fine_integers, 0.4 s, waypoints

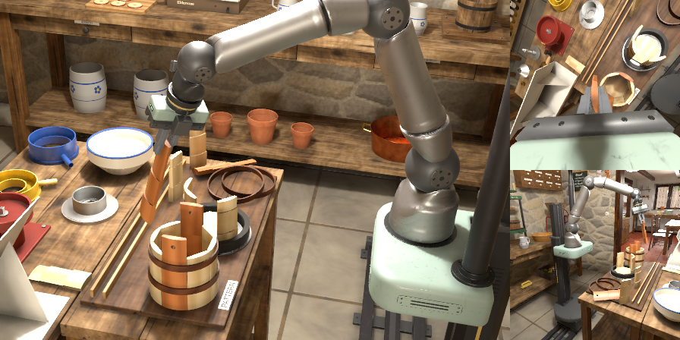R 592 180 367, 37 -12 -92, -78 -58 -23, 11. Base. Camera 187 1356 1042, 15 -85 -50, -98 -20 4
59189,18011,36700,-26767,14013,-6027,1122,0,0,0

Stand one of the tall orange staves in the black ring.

54939,13484,43339,-28685,10153,-5678,0,2,20,0
